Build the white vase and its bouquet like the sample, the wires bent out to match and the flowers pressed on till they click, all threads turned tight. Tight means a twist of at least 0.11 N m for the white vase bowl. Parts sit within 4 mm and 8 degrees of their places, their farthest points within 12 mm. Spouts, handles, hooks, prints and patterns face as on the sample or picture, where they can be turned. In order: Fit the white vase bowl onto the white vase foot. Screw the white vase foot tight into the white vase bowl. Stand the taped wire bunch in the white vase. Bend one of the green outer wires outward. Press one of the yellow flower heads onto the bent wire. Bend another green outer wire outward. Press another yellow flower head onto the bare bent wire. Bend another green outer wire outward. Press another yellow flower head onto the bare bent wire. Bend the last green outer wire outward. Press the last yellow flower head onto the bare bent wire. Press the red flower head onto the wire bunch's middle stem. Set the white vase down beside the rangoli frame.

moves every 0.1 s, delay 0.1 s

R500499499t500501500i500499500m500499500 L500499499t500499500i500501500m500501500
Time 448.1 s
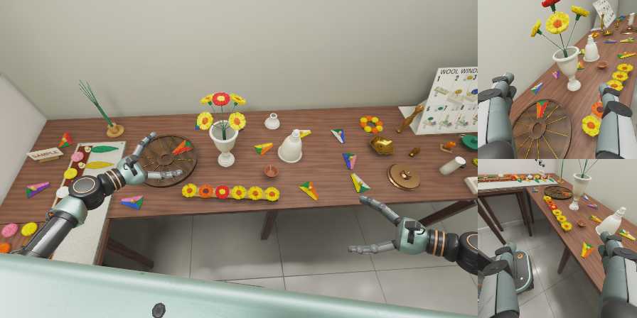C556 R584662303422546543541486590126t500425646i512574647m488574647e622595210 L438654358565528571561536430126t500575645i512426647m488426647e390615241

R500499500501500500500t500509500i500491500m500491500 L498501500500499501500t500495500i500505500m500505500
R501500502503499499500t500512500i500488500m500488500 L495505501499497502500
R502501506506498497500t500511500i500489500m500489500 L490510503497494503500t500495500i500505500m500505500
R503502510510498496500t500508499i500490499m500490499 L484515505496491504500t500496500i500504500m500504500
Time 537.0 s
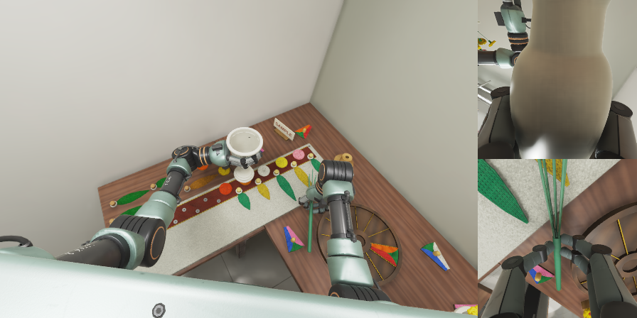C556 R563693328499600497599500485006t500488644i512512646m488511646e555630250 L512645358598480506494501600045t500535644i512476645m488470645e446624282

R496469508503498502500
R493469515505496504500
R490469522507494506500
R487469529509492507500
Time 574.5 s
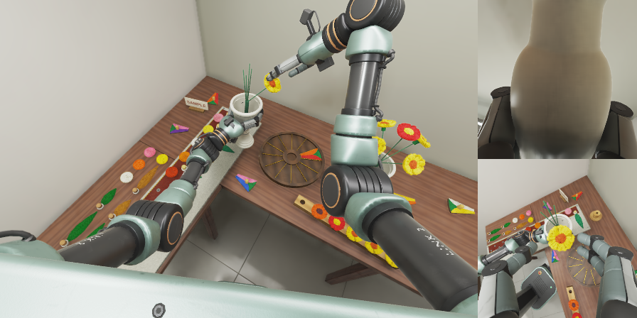C556 R527594381448578536574519565062t500460645i512539646m488539647e552599298 L512643401568485571428500569043t500535643i512478643m488471645e455619288

R502494497
hold
hold
R499499498501499500500t500504500i500496500m500496500 L498496498501501500500
R497498498501496501500t500512500i500488500m500488500 L496494496502503499500
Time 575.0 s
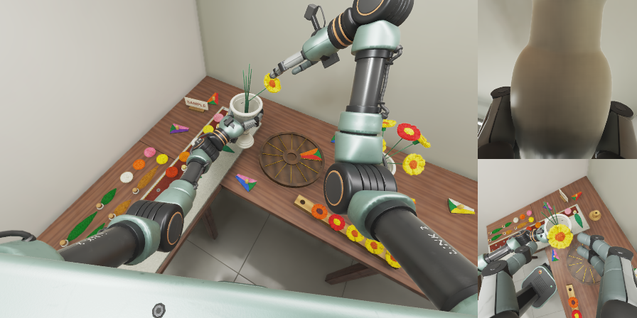C556 R528592380448578535574519565062t500460645i512539646m488539647e553598299 L512644401568484571428500569043t500535643i512478643m488471645e455619288

R495498497502493502500t500512500i500488500m500488500 L493492493502506499500
R493497496504490503500t500512500i500488500m500488500 L491490490503509499500
R491497494505487505500t500512500i500488500m500488500 L490488487504512498500
R490496493506485506500t500512500i500488500m500487500 L491485484504515497500
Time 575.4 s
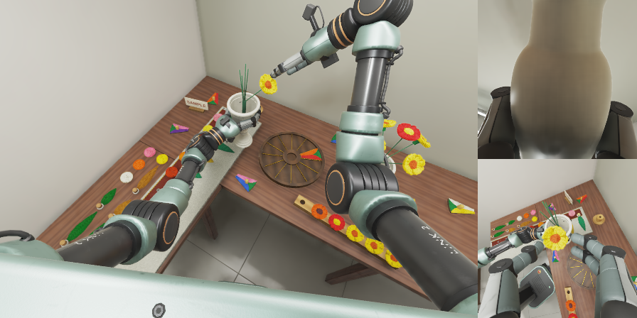C556 R526592380443576533567519572039t500471645i512528647m488528647e554598299 L509641399573481565433499575043t500535643i512478643m488471645e452619289

R490496493506484506500t500508498i500494498m500493498 L493485481503516497500
R491496492506483507500t500502500i500497500m500497500 L497486478503516497500
R492495490507482508500t500506498i500495498m500495498 L500486475502517497500
R493495489508483508500t500517494i500487496m500487496 L502487474501517497500
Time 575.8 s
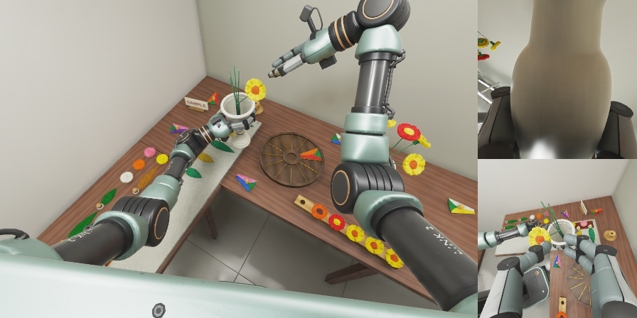C556 R522591377430567524546517587018t500482644i512518646m488518646e557598299 L507636391585475546451498587043t500535643i512478643m488471645e447618291

R494495489507484508500t500502500i500499500m500498500 L504488474501517497500
R495495489507485509500t500511496i500492498m500491498 L506488474501517497500
R496495489508485510500t500491504i500505503m500505503 L508488472500517498500
R496496489508485510500m500504502 L508490473500516498500
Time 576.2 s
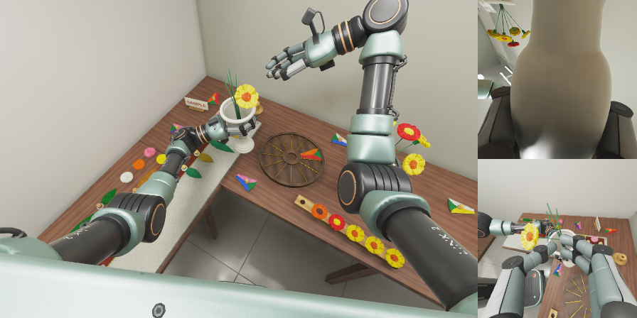C556 R519588373418556512522511597004t500490643i512512645m488511645e561598299 L509631380592470524474498597043t500535643i512478643m488471645e446617293

R494497488507487509500 L508491475500514498500
R490500489506489507500i500503501 L506491480499512498500
R487503492504492506500 L504494486499508499500
R486503494503495504500 L503495491500505499500
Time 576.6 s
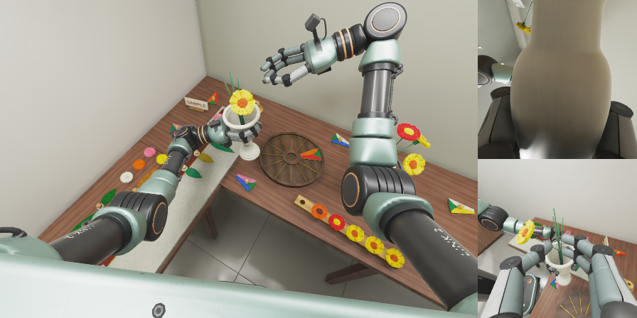C556 R516588369410544501502502600014t500484645i512515647m488515647e561599298 L511628370594467505495500600043t500535643i512478643m488471645e446617293

R487503496502497502500
R489503497
R494502498
L500498498
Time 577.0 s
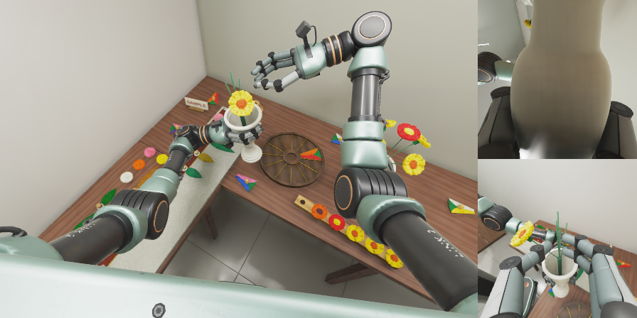C556 R511589367409541497497499600014t500483645i512515647m488515647e558600297 L512627368594466501499500600043t500535643i512478643m488471645e447616294

hold
hold
R495501499
R489503499499500500500
R481507500498501500500
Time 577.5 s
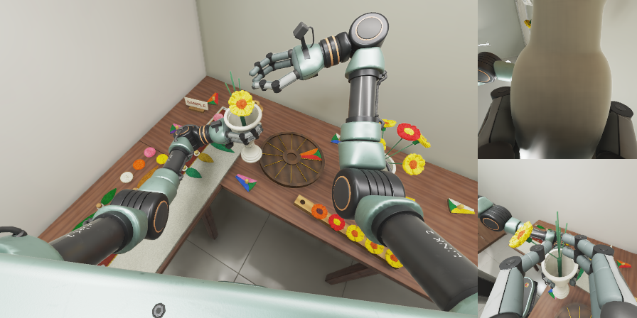C556 R509590367409541497497499600014t500483645i512515647m488515647e557600297 L512627368594467501499500600043t500535643i512478643m488471645e447617294

R477509501498501500500
R479507500
R485504500499500500500
R493502499
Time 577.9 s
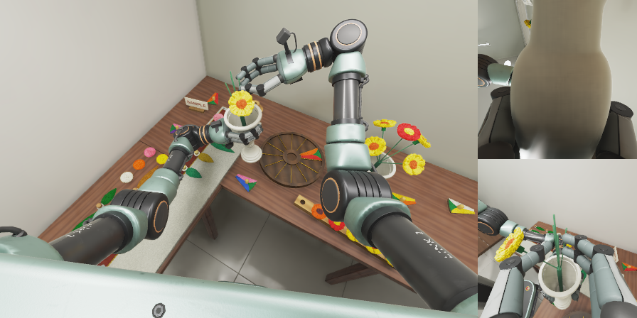C556 R501593368409541497497502600014t500483645i512515647m488515647e552601296 L512627368594466501499500600043t500535643i512478643m488471645e447617293

hold
R501499498
hold
hold
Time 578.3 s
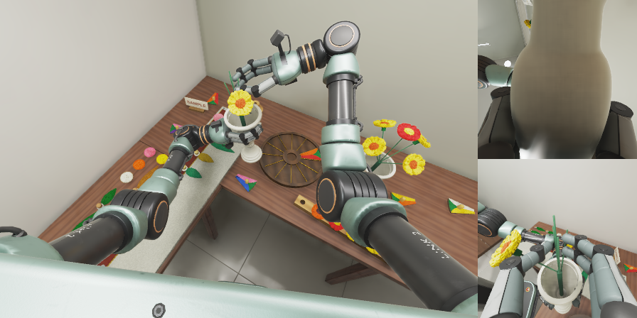C556 R499594368409540497497503600014t500483645i512515647m488515647e550601296 L512627368594466501499500600043t500535643i512478643m488471645e447617293

hold
Rt500505500i500495500m500495500
hold
Rt500505500i500495500m500495500
Rt500505500i500495500m500495500
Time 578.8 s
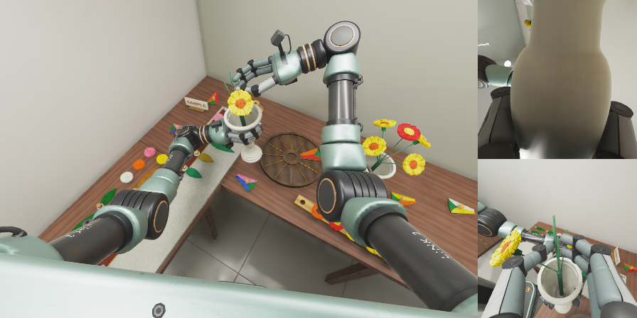C556 R499594368409541497498503600007t500487646i512512647m488511647e550601296 L512627368594466501499500600043t500535643i512478643m488471645e447617293

Rt500505500i500495500m500495500
Rt500505500i500495500m500495500
R502499499500500501500t500501499i500498499m500498499
R505499500499500502500t500504498i500497498m500496498
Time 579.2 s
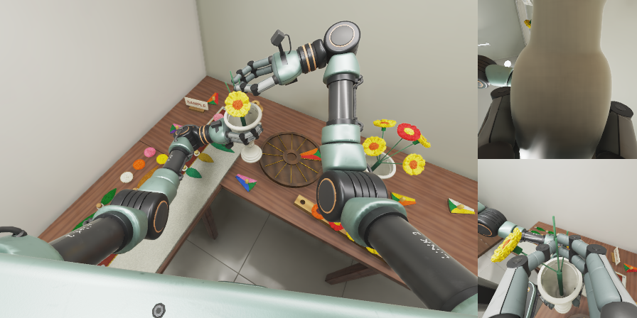C556 R499594368409540497497503600000t500492646i512507647m488507647e550601296 L512627368594466501499500600043t500535643i512478643m488471645e447617293

R509501502498498504500t500507497i500496498m500494497
R513503503497496507500t500504498i500498499m500497498
R516505504496495510500t500504498i500498499m500497498
R517506504496494510500t500502499i500499500m500499500
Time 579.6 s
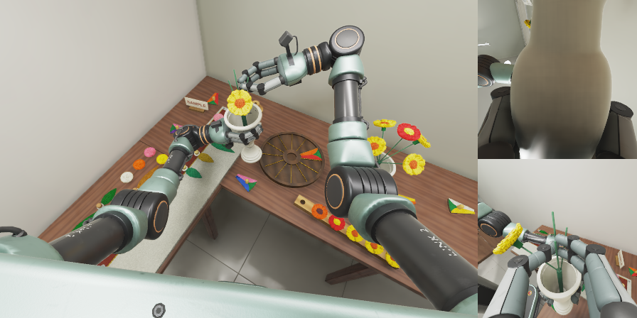C556 R503595370406533492493506600000t500494644i512505645m488505645e554599298 L512627368594467501499500600043t500535643i512478643m488471645e447617294

R515506503497495509500m500498500 L500498498501500500500
R510504501498497507500
R505502499499498504500
R502500498
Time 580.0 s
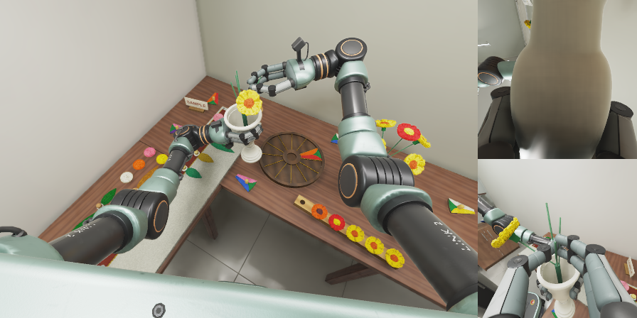C556 R508597371403521484486509599000t500494644i512505646m488505646e560595300 L512627368594467501499500600043t500534643i512478643m488471645e447616293

Rt500503499
hold
hold
R501497498t500501500m500499500
R502493499t500499500i500499500m500499500
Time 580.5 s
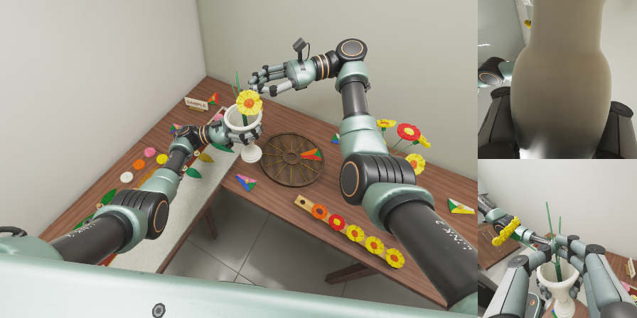C556 R509598371403521484486509599000t500494644i512505646m488505646e560594301 L512628368594467501499500600043t500534643i512478643m488471645e447617294

R504488500t500495500i500505500m500505500
R506483500t500486500i500514500m500514500
R508478500t500477501i500523501m500523501
R509476501t500473501i500528501m500528501
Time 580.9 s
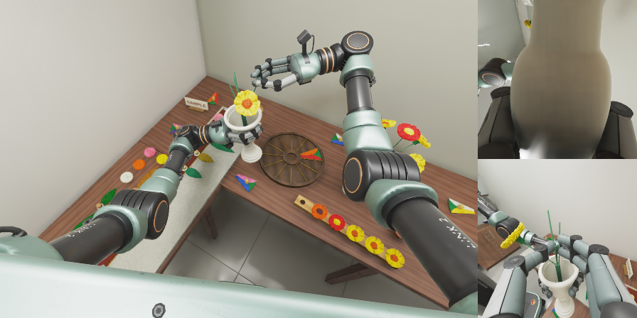C556 R511593372404521484486509599008t500486645i512511646m488512646e561593302 L512627368594466501499500600043t500535643i512478643m488471645e447616294

R509482499502501500500t500476500i500526500m500525500 L498502496501500501500
R508493496504502498500t500484500i500517500 L496506495501500502500
R507509491506504496500m500509499 L493512493502500504500
R506524486508505494500 L489516491503499506500
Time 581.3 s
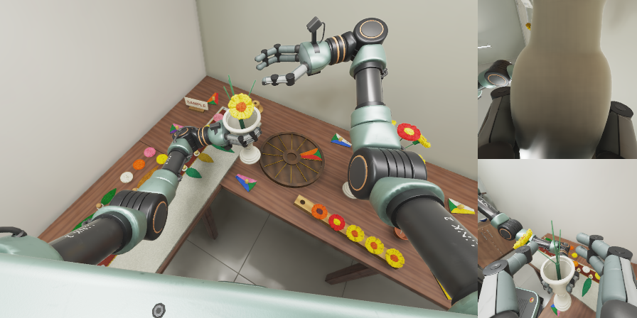C556 R515587372404523487488505599061t500460646i512539646m488538647e563591302 L511630367595468500499499600043t500535643i512478643m488471645e447617293

R507541480509507492500 L485521492503498508500
R508551476509509491500i500501500 L482524494504497509500
R512555472508510489500 L480523499505495509500
R516556470506510488500 L478521505506493510500
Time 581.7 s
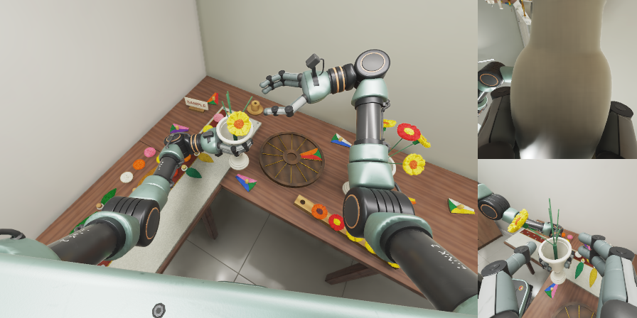C556 R518606364407536502499494600065t500458646i512540647m488541646e564608290 L505640365598479502496493600043t500535643i512478643m488471645e442619291

R521554469503510487500 L478516511506492510500
R525552468501510487500 L478511517506491509500
R528550468499510486500 L479506522505490508500
R530547468497510486500 L480502523505489508500
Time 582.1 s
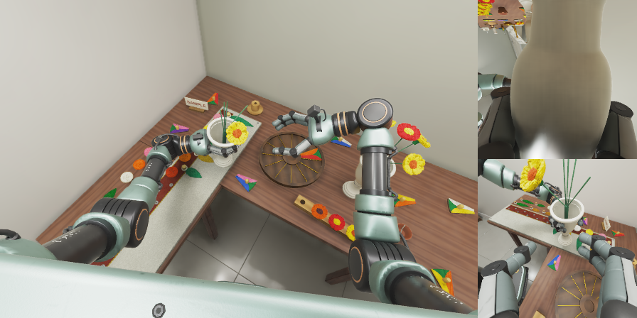C556 R528630352417552517513488598065t500458646i512541647m488541646e567623269 L495647371599491513486483598043t500535643i512478643m488471645e437619290

R534546467495510485500 L483500522505490507500
R536544467494510485500 L487499517504492505500
R538541468493510486500 L491498512502495503500
R540539468492510486500 L494498507501497502500
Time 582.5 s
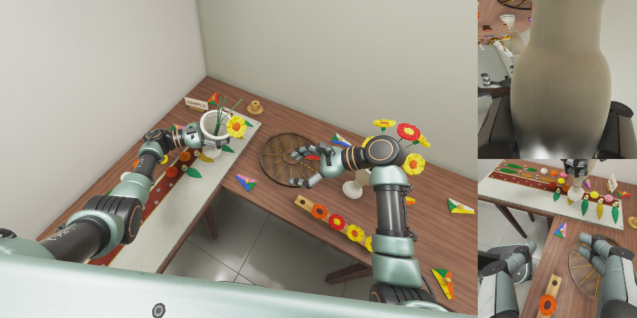C556 R543650339433571524526491596065t500458646i512541647m488541646e574629250 L489648380597498525475476594043t500535643i512478643m488471645e433618292

R542537469491510486500 L497497504501498501500
R545536469490510485500
R547533469491510485500
R549531469491510485500 Lt500469491i500516496m500526492
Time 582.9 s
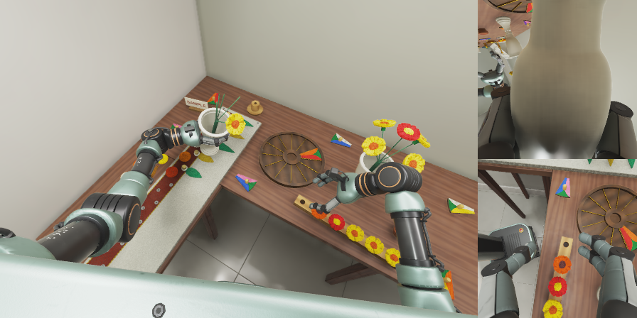C556 R562666326453585522538497592065t500458646i512541647m488541646e584628236 L487648382596499528473475593043t500535643i512478643m488471645e432618292

R551528470490510486500
R551525471490510486500
R548524474492509487500
R543524478493508488500 L500499499
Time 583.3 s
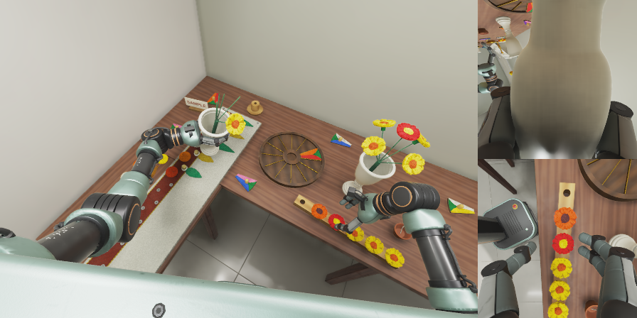C556 R584679314474595515551500586065t500458646i512541647m488541646e595623226 L487648382596499528473475593043t500535643i512478643m488471645e432618293

R535522482494507491500
R525519486495505493500
R514515492
R506510496499501498500
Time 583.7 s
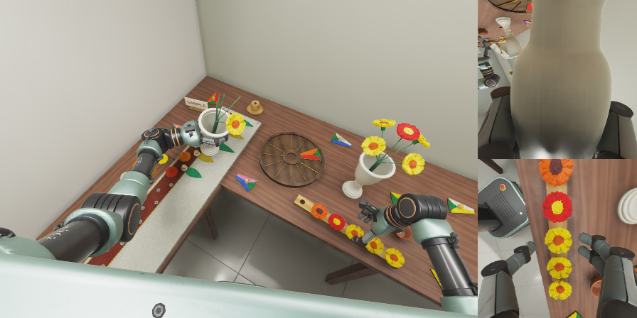C556 R597688307487599509558501581065t500458646i512541647m488541646e599620223 L487648382596499528473475593043t500535643i512478643m488471645e432618293

R502505498
hold
R499499499
hold
hold
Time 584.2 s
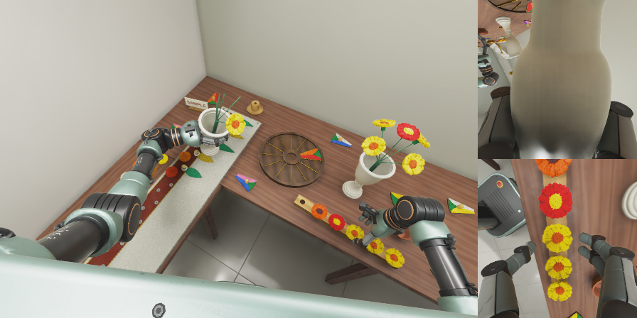C556 R599690306488599508559500581065t500458646i512541647m488541646e598620223 L487648382596499528473475593043t500535643i512478643m488471645e432618293

hold
hold
R499498500
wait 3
R500503499
R499507499
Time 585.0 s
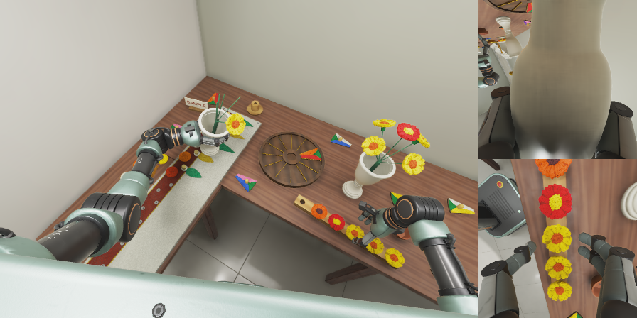C556 R598690307488599508559500581065t500458646i512541647m488541646e598620223 L487648382596499528473475593043t500535643i512478643m488471645e432618293

R499513499500500499500
R499516499
R499514499
R499509500
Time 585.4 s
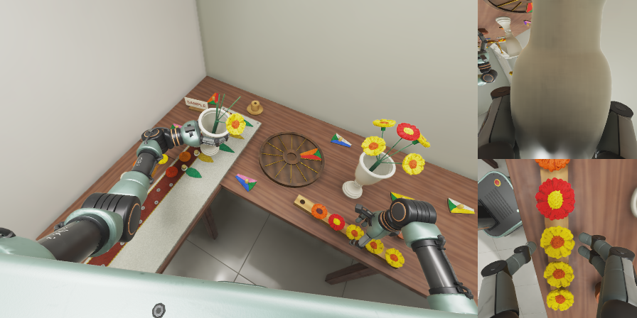C556 R598696307489599508559500581065t500458646i512541647m488541646e595622224 L487648382596499528473475593043t500535643i512478643m488471645e432618293

R499504500
hold
hold
Rt500504500i500496500m500496500
Rt500505500i500495500m500495500
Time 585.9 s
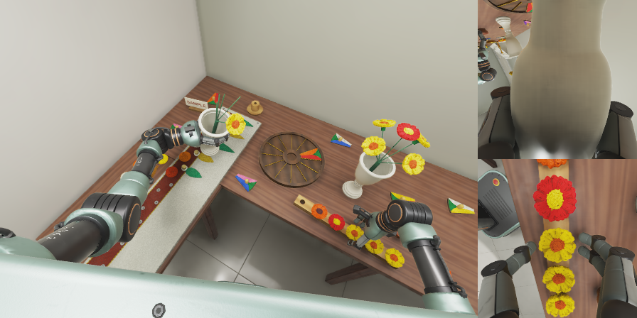C556 R598698307489599508559500581065t500458646i512541647m488541646e594623225 L487648382596499528473475593043t500535643i512478643m488471645e432618293

Ri500495500m500495500
Rt500505500i500495500m500495500
Rt500505500i500495500m500495500
Rt500505500i500495500m500495500
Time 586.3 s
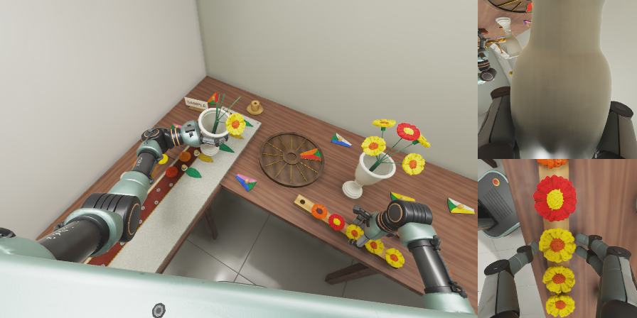C556 R598698307489599508559500581054t500464646i512535647m488535646e594623225 L487648382596499528473475593043t500535643i512478643m488471645e432618293

Rt500505500i500495500m500495500
Rt500501500i500499500m500499500
Rt500514496i500490498m500490498
Rt500528491i500480495m500480495
Rt500537485i500472491m500472492
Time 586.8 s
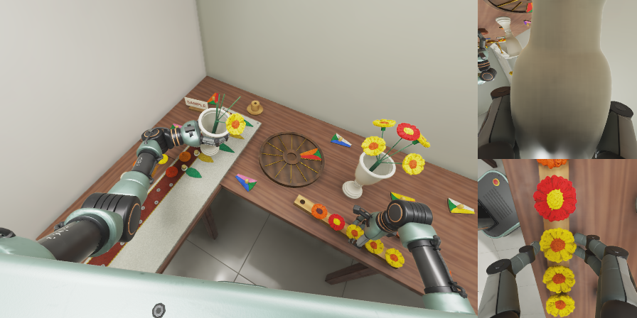C556 R598698307489599508559500581048t500467645i512532647m488533646e594623225 L487648382596499528473475593043t500535643i512478643m488471645e432618293

R500497499t500534486
R500494499t500535486i500471491m500471491
R500490499t500534486
R499486499
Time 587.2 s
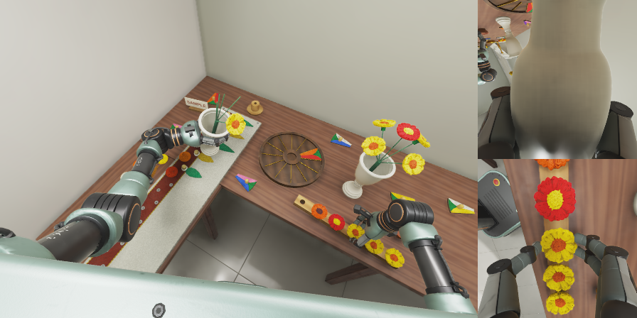C556 R598697307489599508559500581046t500469645i512532646m488532646e594623225 L487648382596499528473475593043t500535643i512478643m488471645e432618293

R498482499
R495479499500500501500
R487478501500499503500
R477479503500497505500
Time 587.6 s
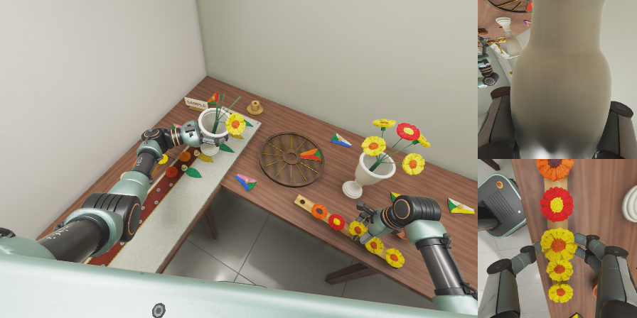C556 R596689307488599508559501581046t500469645i512532646m488532646e597621223 L487648382596499528473475593043t500535643i512478643m488471645e432618293

R465480507501496508500 L499498499500500501500
R456481509501495510500 L499499499
R448481512501493512500
R445481515501492513500
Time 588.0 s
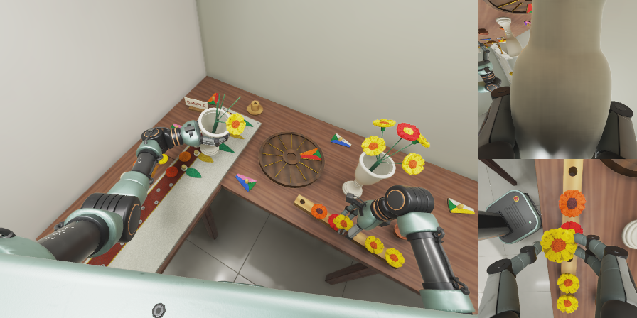C556 R581681310476597508553506585046t500469645i512532646m488532646e593624225 L487648382596499528473475593043t500535643i512478643m488471645e432618293

R443478519502492513500
R444475522502492513500
R449473525502492513500
R452471528502492513500
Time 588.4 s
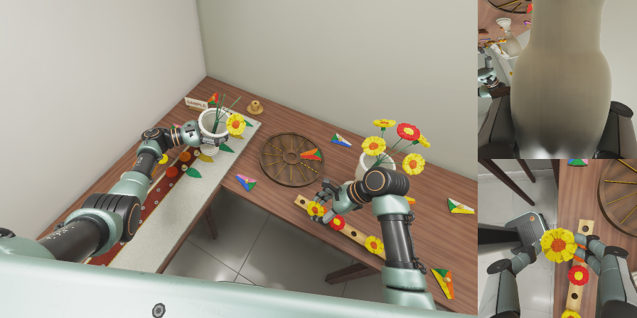C556 R557672319457590506541513590046t500469645i512532646m488532646e578630235 L487648382596499528473475593043t500535643i512478643m488471645e432618292

R455468531503492513500 L500498498
R459466533503492512500
R463464536502492510500
R465462540502492509500
